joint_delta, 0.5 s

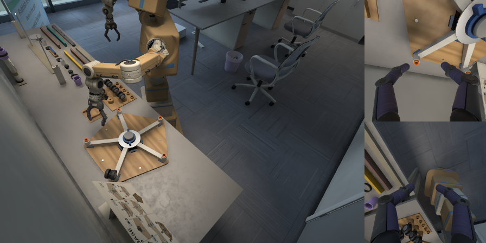R joints 133 57 -128 129 -75 16 -29, 302 -362 189, 0 0 -100, -100 -9 0, 46, tips 0 -31 146, 0 31 147. L joints 119 57 -124 97 -79 -5 88, 417 500 168, 17 26 -95, -78 62 3, 68, tips 0 42 146, 0 -42 146. Torso joints 503. Base. Camera 194 1295 1067, -22 -61 -76, -97 24 9

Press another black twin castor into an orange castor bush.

R500501500501500500500499t500500500i500500500 L491303508580541579689501t500501500i500500500 B500500500
